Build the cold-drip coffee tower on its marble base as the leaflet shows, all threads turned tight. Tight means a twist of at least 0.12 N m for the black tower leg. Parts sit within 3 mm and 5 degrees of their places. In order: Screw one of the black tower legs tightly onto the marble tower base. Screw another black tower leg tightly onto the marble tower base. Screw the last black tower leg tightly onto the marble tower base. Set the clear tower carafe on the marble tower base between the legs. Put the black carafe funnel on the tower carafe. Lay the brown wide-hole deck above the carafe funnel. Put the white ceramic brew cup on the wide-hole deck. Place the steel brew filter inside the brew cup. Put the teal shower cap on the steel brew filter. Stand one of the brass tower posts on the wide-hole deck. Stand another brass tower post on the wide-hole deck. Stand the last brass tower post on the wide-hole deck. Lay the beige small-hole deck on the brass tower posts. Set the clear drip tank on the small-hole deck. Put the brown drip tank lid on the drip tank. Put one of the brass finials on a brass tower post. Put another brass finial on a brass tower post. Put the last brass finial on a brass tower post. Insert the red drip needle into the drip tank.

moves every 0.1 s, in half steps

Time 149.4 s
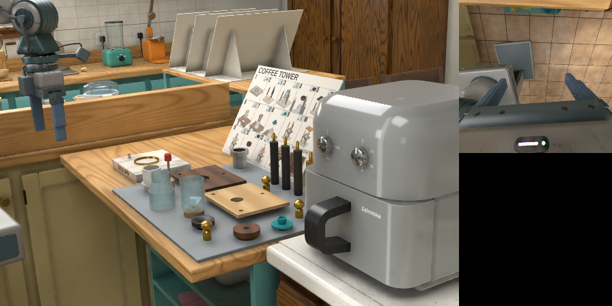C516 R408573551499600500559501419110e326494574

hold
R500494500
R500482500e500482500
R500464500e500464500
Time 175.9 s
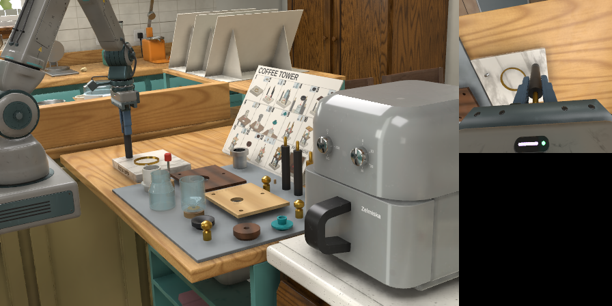C516 R420608690499600500464500593021e404486632

R500500500500614500500
R500500500500620500500
R500500500500620500500
R500500500501620501500
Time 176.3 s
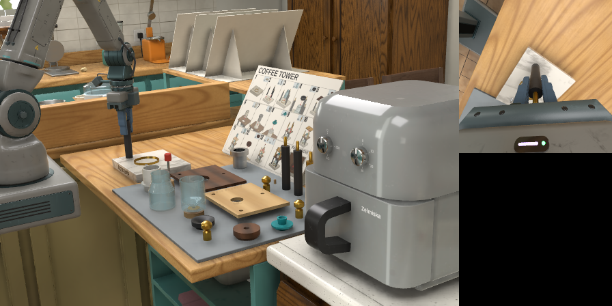C516 R420608690499600500544501590021e399485634

R500500500501620501500
R500500500501618501500e469498515
R500500500503618500500
R500500500503620500500
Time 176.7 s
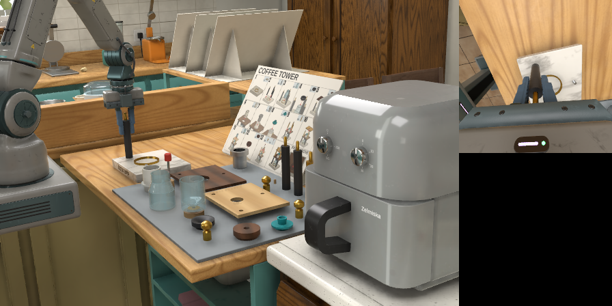C516 R421608690499600499596501528021e393485637

R500500500503620500500
R500500500501618499500
R499500499501618499500
R499500499501620499500
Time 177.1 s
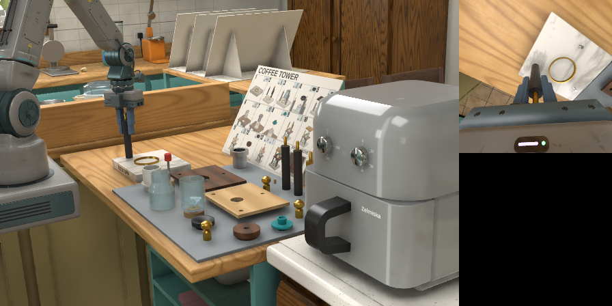C516 R421608690499600499586500448021e389485640

R499500499501620499500
R499500499501618499500
R499500499501618499500
R499500499500620500500
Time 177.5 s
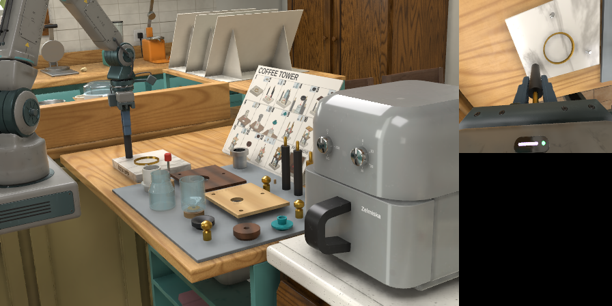C516 R421609690499600499520500402021e384485643

R499500499500620500500e468504519
R499500499500618500500
R499502499500618500500
R499502499500618500500
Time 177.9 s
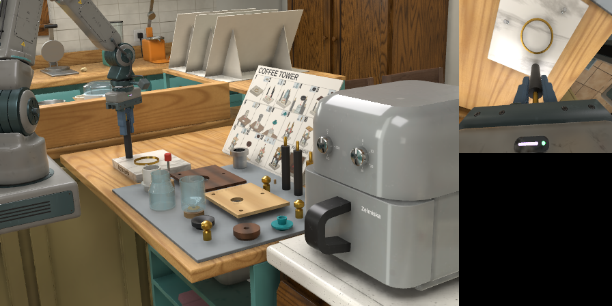C516 R421609690499600500441499419021e378486646

R497502500500620500500
R497502500500620500500
R497502500500618500500
R499502501500610500500
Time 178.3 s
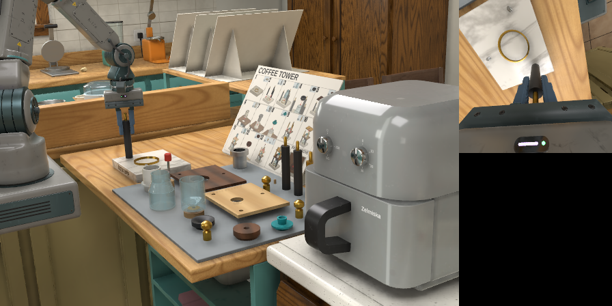C516 R421609690500600500401500489021e372488650

R499502501500574500500
hold
hold
hold
R500502500500496500510
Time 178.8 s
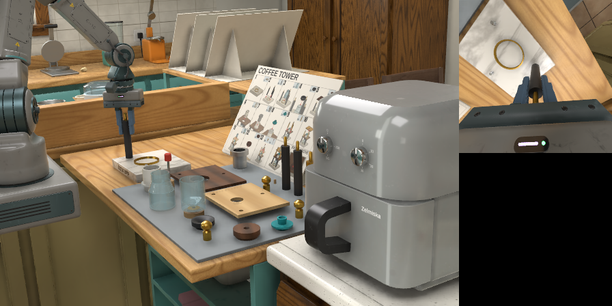C516 R421609690500600500401500512021e370489652

R500502500500484500500
R500502500500446500500
R500500500500408500500
R501498499500388500500
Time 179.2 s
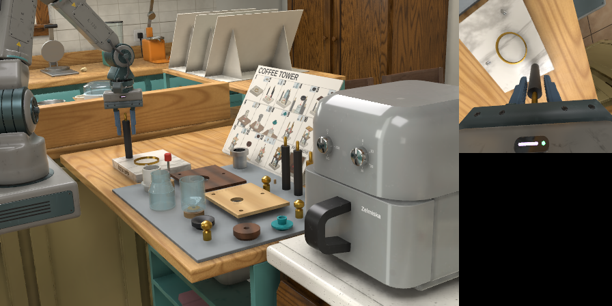C516 R421609690500600500402500479031e373488650

R500498500500382500500
R500498500500382500500
R500500500500382500500
R501500499500384500500e522494485
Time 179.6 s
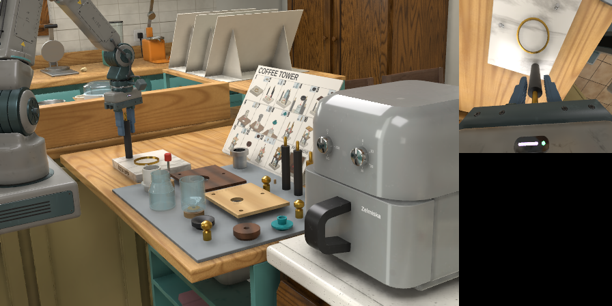C516 R421609690500600500449499414031e379486646

R501500499500382500500
R500498500500382500500
R500498500500382500500
R500500500500384500500
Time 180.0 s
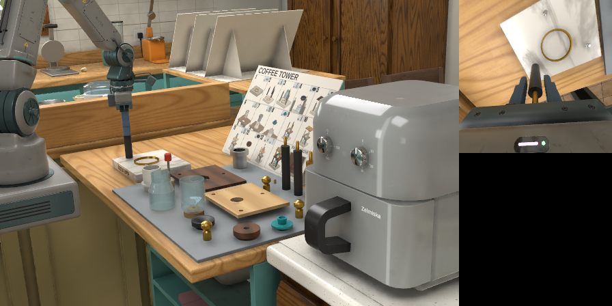C516 R421609690500600500528500404031e384485643

R500500500500384500500
R500500500500382500500
R501500499500382500500
R500500500500382500500
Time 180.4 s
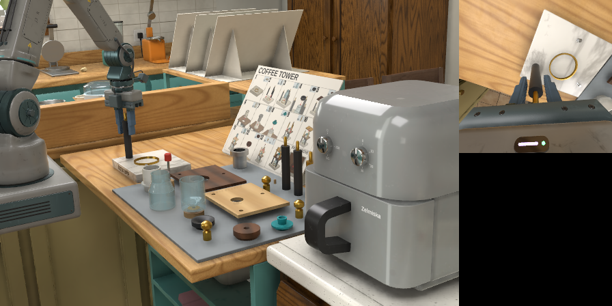C516 R421609690499600500589501455031e389485640

R500500500500382500500
R500498500501382499500
R501498499501384499500
R500500500499384499500
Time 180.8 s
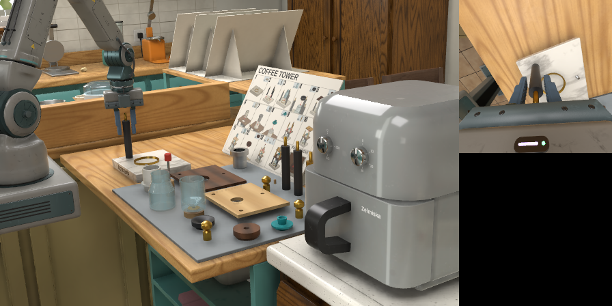C516 R421608690499600501594500534031e394484637

R500500500499382499500
R500500500500382500500
R501500499500382500500e518502490
R501500499500382500500
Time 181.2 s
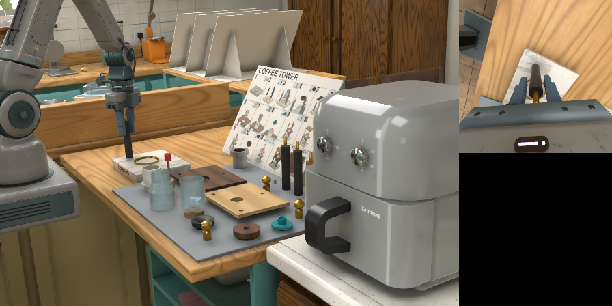C516 R421608690499600500540500592031e398485634

R499500501499382499500
R500500500499384499500
R500500500500390500485
R500500500500424500500
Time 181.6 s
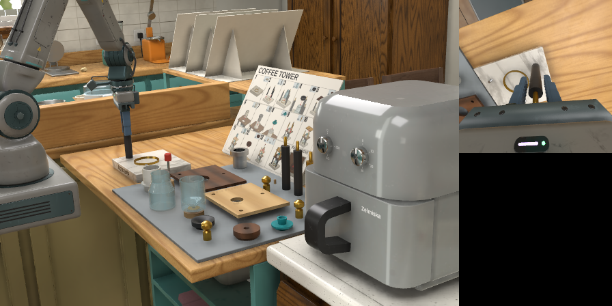C516 R420608690500600500461500592026e403486632

R500500500500470500500
R500500500500536500500
R500500500500588500500
R500500500500614500494
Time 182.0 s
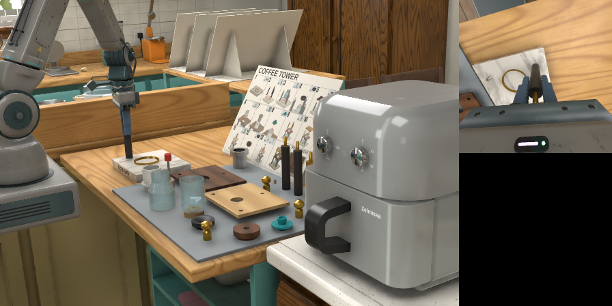C516 R420608690500600500473500596021e403486632

R500500500501620501500
R500500500501620501500
R500500500501620501500
R500500500501618501500
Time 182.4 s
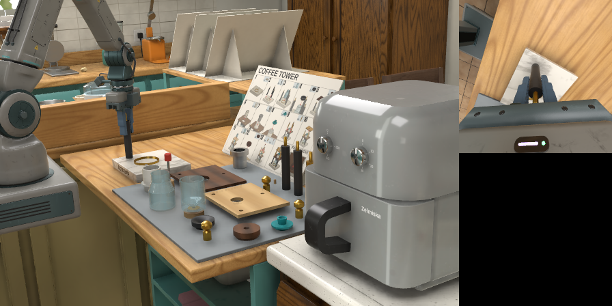C516 R421609690499600500553501585021e398485635

R500500500500618500500
R500500500500620500500
R500500500503620500500e469498515
R500500500503620500500
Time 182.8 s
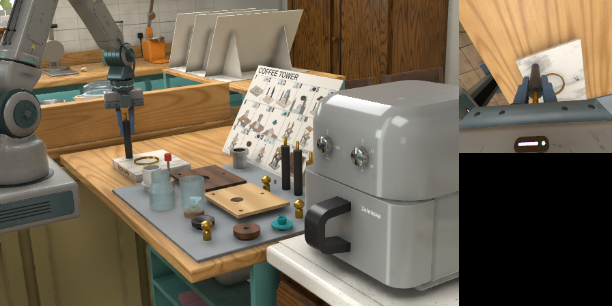C516 R421609690499600500598501518021e393485638

R500500500500618500500
R499500499500618500500
R499500499500618500500
R499500499500620500500
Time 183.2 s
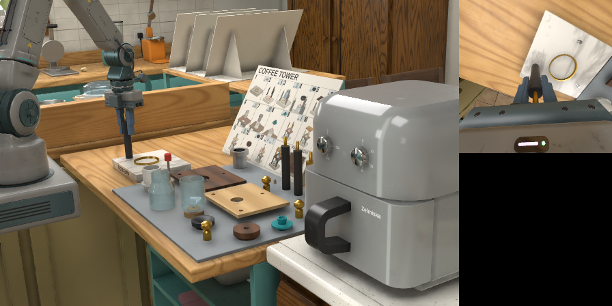C516 R421609690500600500580500440021e388485641

R499502499500620500500
R499502499500620500500
R499502499500618500500
R499502499500618500500
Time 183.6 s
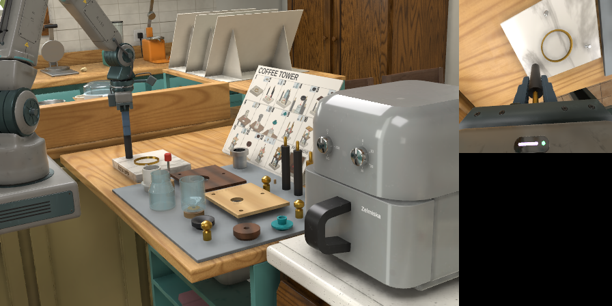C516 R421609690500600499509499400021e383485644

R499502499500618500500e468506519
R499502499500620500500
R499502499500620500500
R499502499500620500500
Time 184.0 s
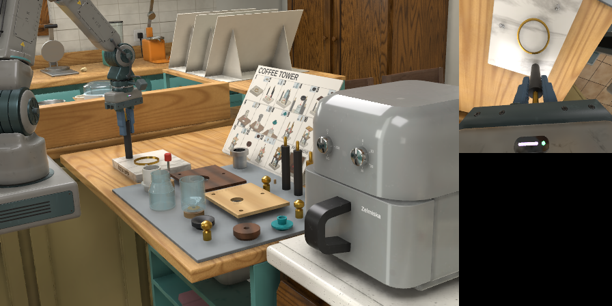C516 R421609690500600499433499426021e377487647

R499502499500618500500
R499502499500618500500
R500502500500612500500
R500502500500574500500
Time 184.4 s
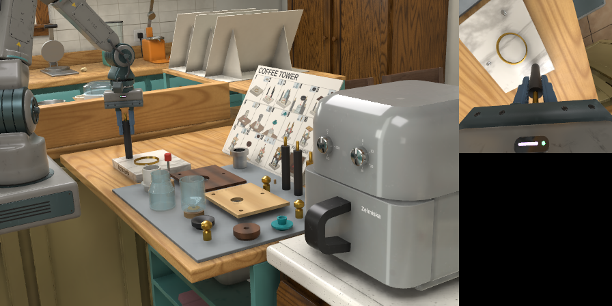C516 R421609690500600499400500498021e371489651

hold
hold
hold
R500502500500496500510
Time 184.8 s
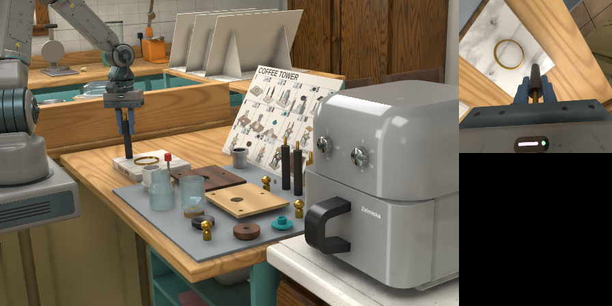C516 R421609690500600499401500511021e370489652

R500502500500486500500
R500502500500448500500
R500500500500408500500
R501498499500386500500
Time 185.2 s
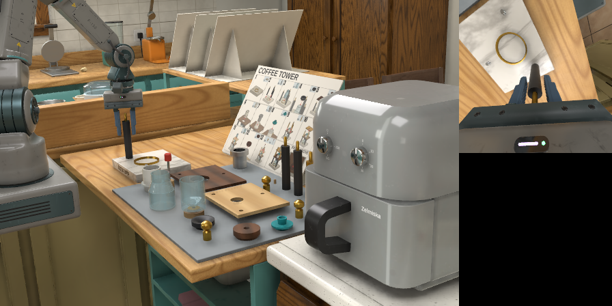C516 R421609690500600499402500479031e373488650

R500498500500382500500
R500498500500382500500e525492483
R500500500500382500500
R500500500500384500500
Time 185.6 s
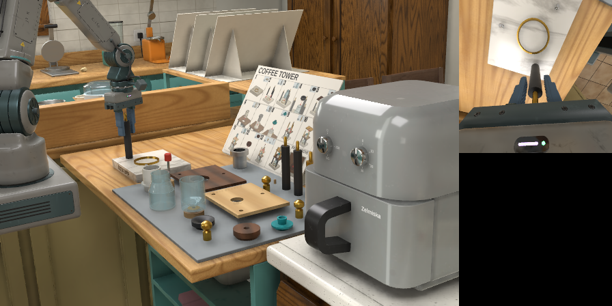C516 R421609690500600499449499414031e378486647

R500500500500384500500
R501500499500382500500
R501498499500382500500
R500498500500382500500
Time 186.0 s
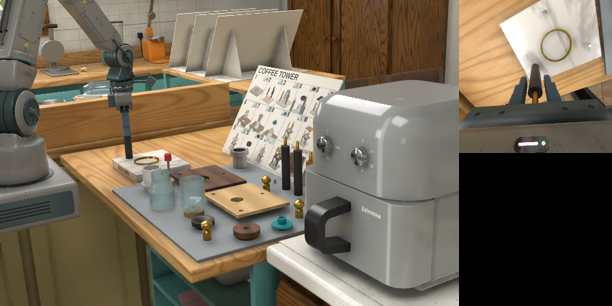C516 R421609690500600500528500404031e384485643

R500500500500382500500
R500500500500382500500
R500500500500384500500
R500500500500384500500
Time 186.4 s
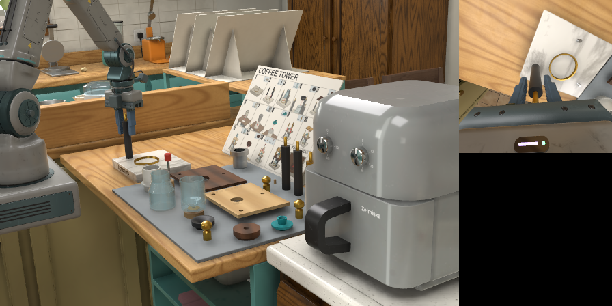C516 R421609690500600500589500455031e389485640

R500500500499382499500
R500500500499382499500
R500498500500382500500
R500500500500384500500
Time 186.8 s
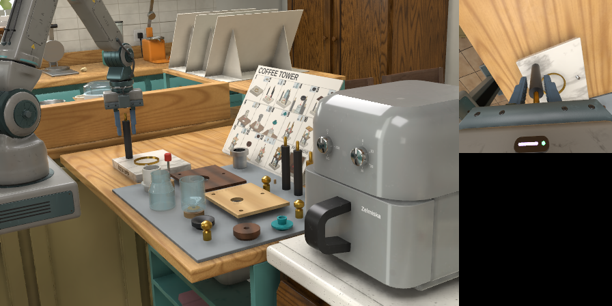C516 R420609690500600500594500534031e394485637

R501500499500384500500e518500490
R500500500500382500500
R500500500500382500500
R500500500500382500500
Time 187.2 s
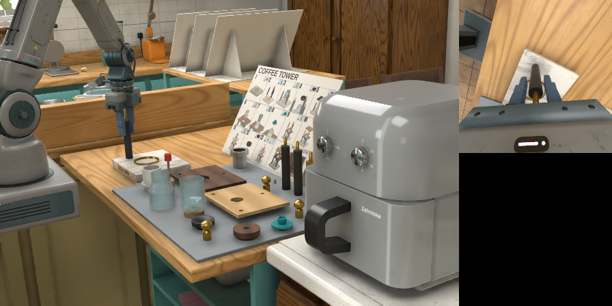C516 R421609690499600500539500592031e398485635

R501500499499384499500
R500500500499384499500
R500500500500390500483
R500500500500424500500
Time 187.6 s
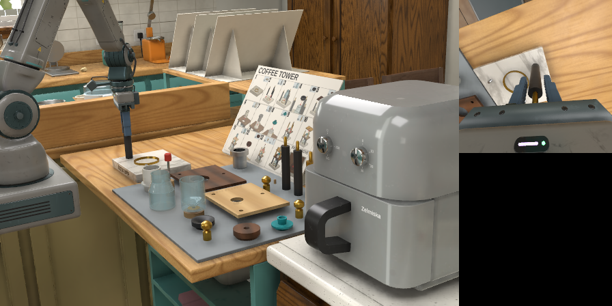C516 R420609690500600500462500592023e404486632

R500500500500470500500
R500500500500534500500
R500500500500586500500
R500500500500614500492
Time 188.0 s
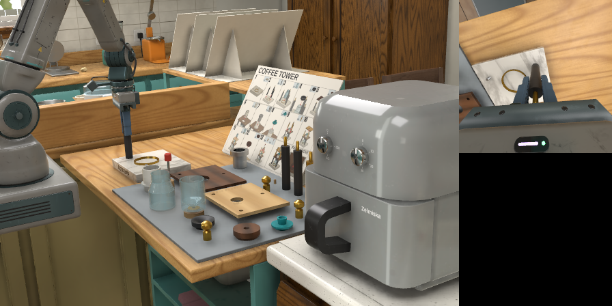C516 R421609690499600500473500596021e403486632

R500500500501620501500
R500500500501620501500
R500500500501620501500
R500500500501620501500
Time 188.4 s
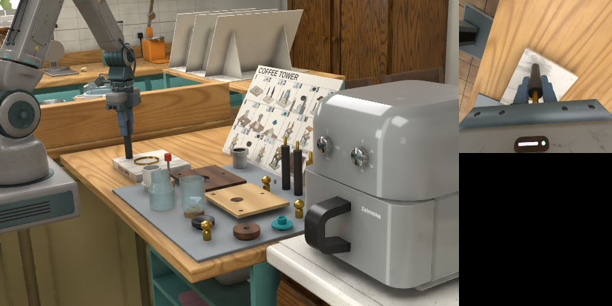C516 R421609690499600500553501585021e398485635

R500500500501618501500e469498515
R500500500501618499500
R500500500501620499500
R500500500503620500500
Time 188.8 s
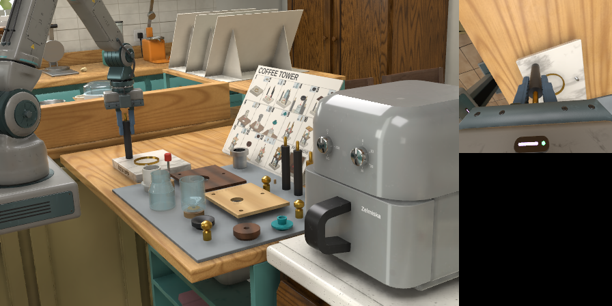C516 R421609690499600499598501518021e392485638

R500500500501618499500
R500500500501618499500
R500500500501620499500
R500500500501620499500
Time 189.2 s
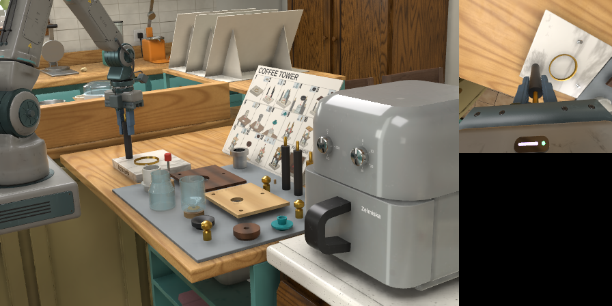C516 R421609690499600499580500440021e388485641

R500500500501620499500
R500500500500618500500
R500500500500618500500e469504517
R499502499500618500500
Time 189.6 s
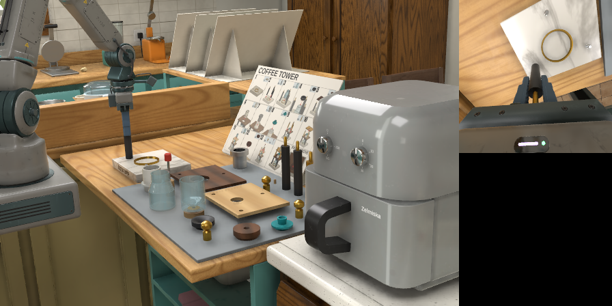C516 R421609690499600499510499400021e383486644

R499502499500620500500
R499502499500620500500
R499502499500620500500
R499502499500618500500
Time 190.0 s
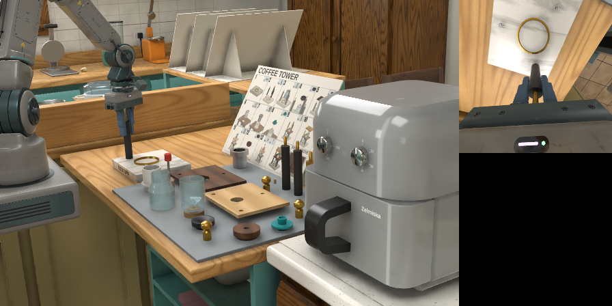C516 R421609690499600500433499426021e377487647

R499502499500618500500
R499502499500618500500
R499502499500612500500e464514526
R500502500500574500500
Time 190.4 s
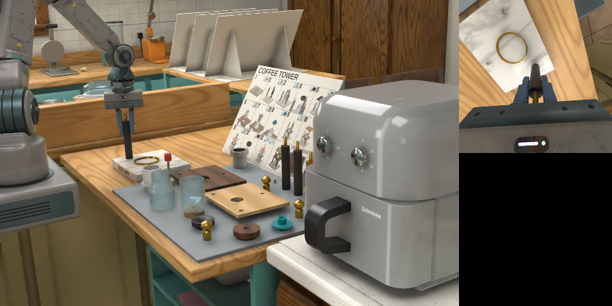C516 R421609690500600500400500497021e371489651

R499502499499534501500
hold
R499502499
R499502499500500500500
hold
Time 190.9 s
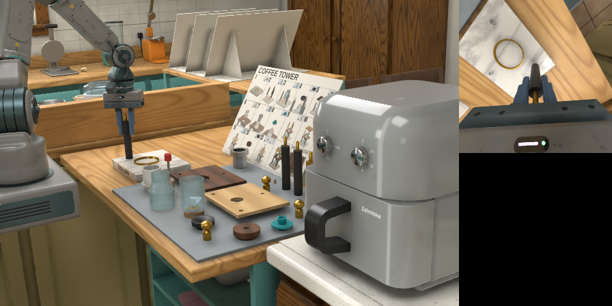C516 R421609690500600500401500511021e369490653

hold
R499502499500500500513
hold
hold
hold
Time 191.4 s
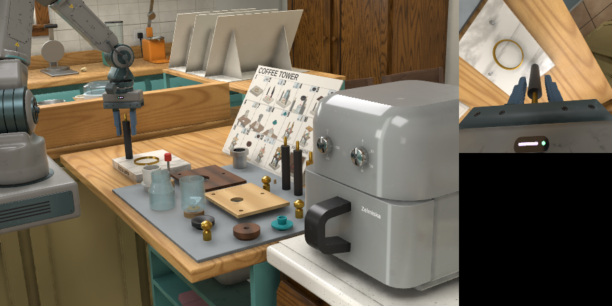C516 R421609690500600500401500511034e369490653

R501486499
R501464499
R500442500
R500428500
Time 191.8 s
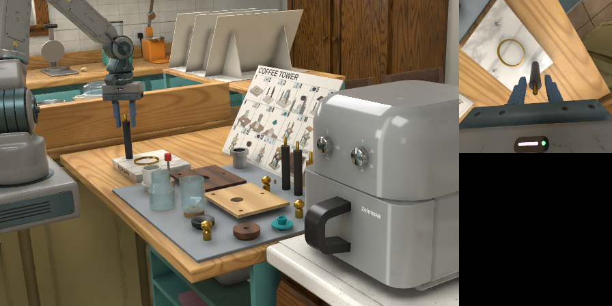C516 R421601690500600500401500511034e368487649

R503424497
R508426494499498501500
R522444485499482501506
R542466474500460500500
